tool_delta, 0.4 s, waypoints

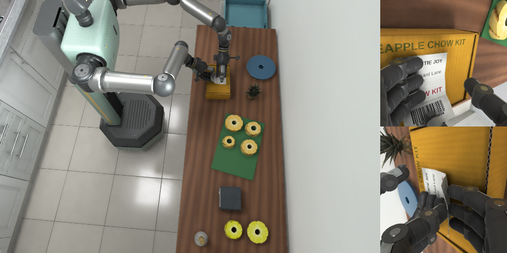R 117 1236 800, 73 69 -4, -69 73 2, 0, tips 0 -2 141, 23 13 147, 0 12 144, -23 13 146. L 171 1233 785, -1 82 -58, -6 -57 -82, 50, tips 0 35 145, 23 -33 147, 0 -33 147, -23 -29 146. Base. Camera 1333, -1 93 36, 100 1 0

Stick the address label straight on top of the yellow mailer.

R500499499500500500500t500506497i500500499m500491496r500500500 L499496506500500500499t500500501i500500500m500500500r500493501 B500500500
